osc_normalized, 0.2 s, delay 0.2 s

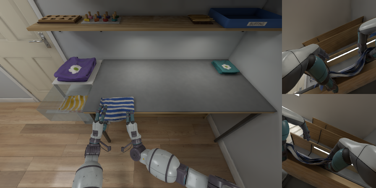R 573 84 810, 98 20 -6, 6 1 100, 0, tips 21 45 154, 30 65 156, 4 66 155. L 574 242 823, 98 -20 -5, -4 1 -100, 108, tips 22 8 153, 30 -119 156, 5 -123 154. Base. Head 0 49. Camera 163 0 1493, 66 0 -75, 0 -100 0

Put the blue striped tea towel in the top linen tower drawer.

[0.000, 0.000, 0.000, 0.000, 0.000, 0.000, 0.99, 0.000, 0.000, 0.000, 0.000, 0.000, 0.000, 0.000, 0.000, 0.000, -0.005, 0.006, -0.004, 0.000, 0.000, 0.000, -0.32, 0.000, -0.046, 0.001, 0.000, 0.042, 0.002, 0.000, 0.039, 0.000, 0.000, 0.000, 0.000, 0.000, 0.000]
